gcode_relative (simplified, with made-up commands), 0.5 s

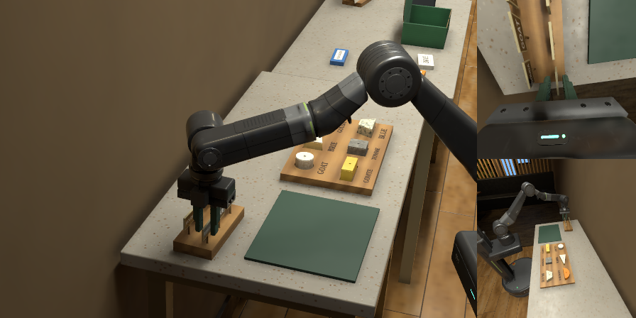R 738 -9 69, -2 -4 -100, -92 38 0, 24. Base. Camera 717 1394 991, -3 -88 -48, -100 1 3

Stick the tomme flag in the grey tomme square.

G91 G1 X0.2 Y-0.2 Z6.0 A0.0 B0.0 C0.0 S0.0
